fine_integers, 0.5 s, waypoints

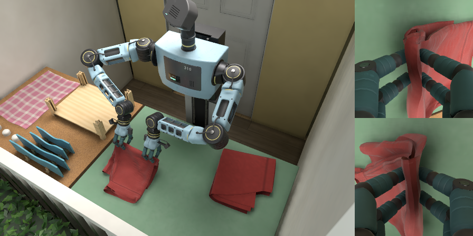R 416 -204 86, 36 0 -93, -93 -1 -36, 5, tips 18 -12 128, 19 9 127, -19 10 128, -19 -11 129. L 411 -28 85, 36 0 -93, 93 1 36, 3, tips 18 11 129, 19 -9 128, -19 -9 129, -19 11 129. Base. Camera 1015 568 1282, -55 -38 -74, -51 86 -6
41631,-20366,8634,-20275,20131,-3801,468,1849,-1212,12848,1857,875,12729,-1857,1005,12805,-1857,-1111,12892,41079,-2775,8478,20064,20361,3713,323,1838,1078,12852,1857,-864,12819,-1857,-897,12852,-1857,1125,12936,0,0,0

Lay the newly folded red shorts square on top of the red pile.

46243,-20351,28417,-19943,19813,-4121,0,1849,582,11943,1857,-1629,11211,-1857,-1708,11176,-1857,1752,11152,46185,-2620,28316,20190,20467,3548,0,1849,-674,11999,1857,1827,11118,-1857,1907,11051,-1857,-1865,11096,-18,-5,0
